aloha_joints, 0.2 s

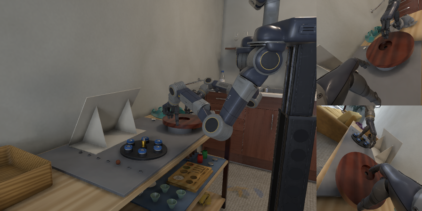R joints 107 38 -77 94 84 -85 -70, 370 -366 105, 13 14 -98, 65 74 19, 96, tips 15 -10 124, 23 104 125, 6 104 125, -10 40 66, -22 39 59. L joints 7 34 -49 88 41 -68 -13, 459 -97 118, -3 -15 -99, -49 86 -11, 96, tips 15 11 123, 24 -103 125, 6 -104 126, -9 -41 66, -22 -39 59. Torso joints 650. Base. Camera 269 1132 455, 22 -96 -20, -97 -22 1
[0.121, 0.588, -0.851, 1.529, 0.724, -1.188, -0.231, 1.00, 0.015, 0.011, 0.123, 0.024, -0.103, 0.125, 0.006, -0.104, 0.126, -0.009, -0.041, 0.066, -0.022, -0.039, 0.059, 1.868, 0.671, -1.348, 1.649, 1.462, -1.483, -1.226, 1.00, 0.015, -0.010, 0.124, 0.023, 0.104, 0.125, 0.006, 0.104, 0.125, -0.010, 0.040, 0.066, -0.022, 0.039, 0.059, 0.650, 0.000, 0.000, 0.000]

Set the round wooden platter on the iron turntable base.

[-0.010, 0.663, -0.873, 1.414, 0.843, -1.103, -0.382, 1.00, 0.015, 0.010, 0.124, 0.024, -0.104, 0.125, 0.006, -0.104, 0.125, -0.009, -0.041, 0.067, -0.021, -0.039, 0.059, 1.865, 0.672, -1.347, 1.648, 1.458, -1.484, -1.225, 1.00, 0.015, -0.011, 0.123, 0.023, 0.104, 0.125, 0.006, 0.105, 0.125, -0.010, 0.040, 0.066, -0.021, 0.039, 0.059, 0.650, 0.000, 0.000, 0.000]
